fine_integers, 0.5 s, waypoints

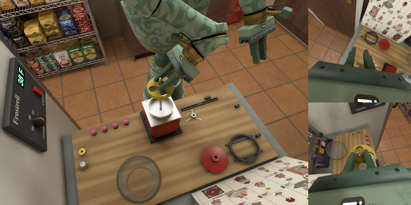R 421 -186 312, -1 -77 -64, -100 1 0, 28. L 451 167 321, 55 13 -82, 22 -97 0, 24. Base. Camera 787 -321 792, -53 16 -84, 34 94 -4
42091,-18582,31170,16940,-17065,7893,2792,45146,16721,32082,-29160,-3285,-9054,2379,0,0,0

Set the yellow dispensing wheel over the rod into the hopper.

42048,-18582,21191,16977,-17088,7889,1807,45154,16693,32087,-29188,-3103,-9171,2379,5,-1,-1
